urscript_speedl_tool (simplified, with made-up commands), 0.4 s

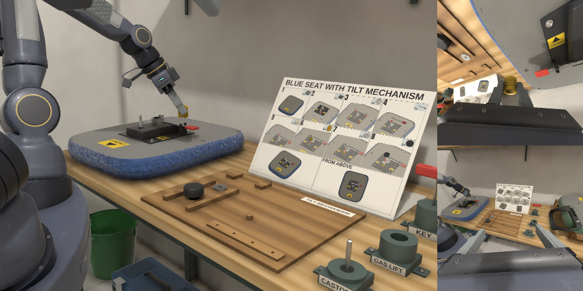R -61 -24 375, 43 41 80, 89 -5 -45, 110. L -105 209 1112, 52 85 9, -17 0 99, 29. Base. Camera 391, 0 28 96, 100 0 0

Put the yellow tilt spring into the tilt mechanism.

right: speedl(in_tool([0.000, -0.001, -0.001, 0.00, 0.00, 0.00]), a=5)
right: rq_move(0)
left: speedl(in_tool([0.144, 0.204, -0.105, -0.22, 0.00, -0.36]), a=5)
left: rq_move(255)
set_base([0.000, 0.000, 0.000])
